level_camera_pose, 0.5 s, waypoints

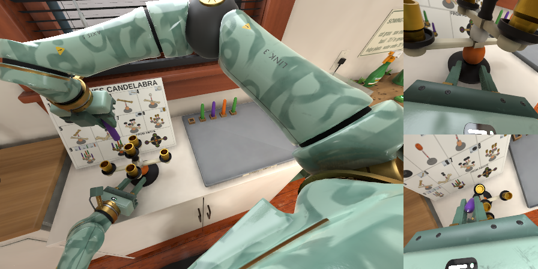R -275 299 315, -5 93 37, 99 0 14, 17. L -244 527 251, 27 30 91, 96 0 -29, 41. Base. Head -37 48. Camera 553, 0 74 67, 100 0 0
R431575329495593537599500514017 L439632313527530591596500471041 B500500500 E500500

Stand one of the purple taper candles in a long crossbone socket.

R417587320494593537599501514012 L439634313528532591596500471040 B500500501
